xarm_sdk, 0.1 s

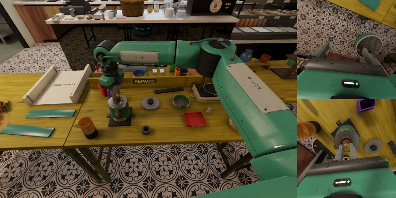R 613 63 162, -1 0 -100, 83 -56 -1, 20. L 379 570 274, 0 0 -100, 0 -100 0, 110. Base. Head -10 44. Camera 135 -11 576, 71 -13 -70, -17 -99 0
right.set_servo_cartesian([612.7, 62.8, 161.9, -179.5, 0.4, 55.9])
right.set_gripper_position(155)
left.set_servo_cartesian([379.1, 570.5, 273.7, 179.9, 0.1, 0.0])
left.set_gripper_position(850)
base.move(0.0, 0.0, 0.0)
head.move(-9.9, 44.0)

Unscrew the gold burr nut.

right.set_servo_cartesian([612.5, 62.9, 161.9, -179.4, 0.4, 54.9])
right.set_gripper_position(3)
left.set_servo_cartesian([379.1, 570.4, 274.0, 179.9, 0.1, 0.0])
base.move(0.0, 0.1, 0.0)
head.move(-9.8, 44.0)
